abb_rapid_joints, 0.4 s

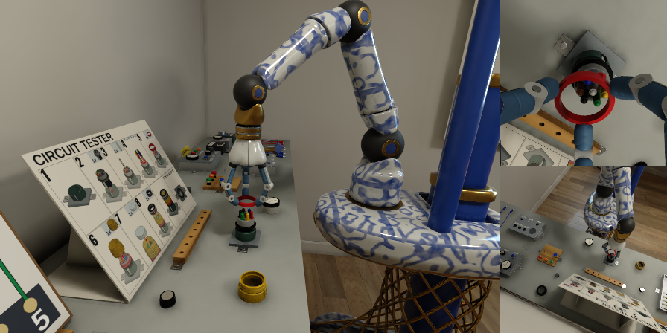R joints -10 18 25 111 -10 52 -62, 412 212 109, 1 0 -100, -21 98 0, 46, tips 0 -31 146, 28 16 146, -25 14 146. Torso joints 510. Base. Camera 301 856 390, 15 -94 -29, -99 -17 3
MoveAbsJ [-10.3,18.1,24.6,111.5,-10.1,51.9,-62.1], vmax, fine, tool0;
g_MoveTo 45.6;
Set_thumb [0.0,-31.3,146.1];
Set_index [28.5,16.2,145.8];
Set_middle [-24.5,14.2,145.9];
Set_torso [509.8];
Set_base [0.0,0.0,0.0];

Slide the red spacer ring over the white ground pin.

MoveAbsJ [-11.4,19.5,24.9,111.9,-10.6,50.7,-61.2], vmax, fine, tool0;
g_MoveTo 30.6;
Set_thumb [0.0,-19.3,142.3];
Set_index [13.2,6.6,139.9];
Set_middle [-9.5,5.6,139.8];
